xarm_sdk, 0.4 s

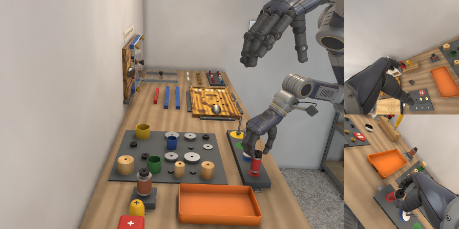R 347 -121 102, -1 0 -100, 100 9 -1, 35, tips 15 22 124, 23 72 125, 6 72 125, -10 40 63, -22 39 57. L 506 106 461, 0 0 -100, -100 0 0, 96, tips 15 12 123, 21 -106 124, 4 -106 125, -13 -107 122, -28 -104 102. Base. Camera 821 569 574, -24 -88 -41, -97 24 4
right.set_servo_cartesian([347.3, -120.8, 101.7, -179.4, -0.1, 95.2])
right.set_gripper_position(314)
right.move_thumb(15.3, 21.5, 124.5)
right.move_index(23.2, 72.0, 125.5)
right.move_middle(6.3, 71.9, 125.1)
right.move_ring(-9.7, 40.5, 63.0)
right.move_little(-21.9, 38.9, 57.4)
left.set_servo_cartesian([505.6, 106.4, 461.1, 179.9, 0.1, -90.0])
left.set_gripper_position(850)
left.move_thumb(15.1, 12.0, 123.1)
left.move_index(21.1, -105.7, 124.2)
left.move_middle(4.0, -106.2, 125.3)
left.move_ring(-12.5, -106.9, 121.5)
left.move_little(-28.1, -104.4, 102.2)
base.move(0.0, 0.0, 0.0)

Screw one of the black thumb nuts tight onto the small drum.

right.set_servo_cartesian([348.5, -122.2, 102.5, -180.2, 0.1, 105.6])
right.set_gripper_position(309)
right.move_thumb(15.3, 21.9, 124.6)
right.move_index(23.1, 71.6, 125.6)
right.move_middle(6.4, 71.8, 125.2)
right.move_ring(-9.7, 40.5, 65.0)
right.move_little(-20.9, 39.1, 58.6)
left.set_servo_cartesian([506.1, 105.7, 460.9, 179.8, 0.1, -90.0])
base.move(0.1, 0.1, 0.0)
